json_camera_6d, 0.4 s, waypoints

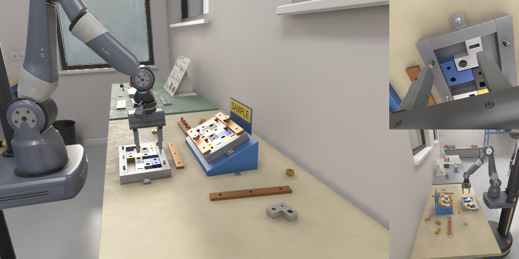R -147 57 939, 3 95 32, -97 11 -23, 60. Base. Camera 457, -3 -95 -32
{"arm": {"position": [-0.147, 0.057, 0.939], "rotation": [0.250, 0.306, -0.919, -0.968, 0.111, -0.226], "gripper": 0.060}, "base": [0.000, 0.000, 0.000]}

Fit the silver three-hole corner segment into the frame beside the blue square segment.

{"arm": {"position": [-0.146, 0.057, 0.938], "rotation": [0.250, 0.308, -0.918, -0.968, 0.111, -0.226], "gripper": 0.060}, "base": [-0.008, -0.078, 0.002]}
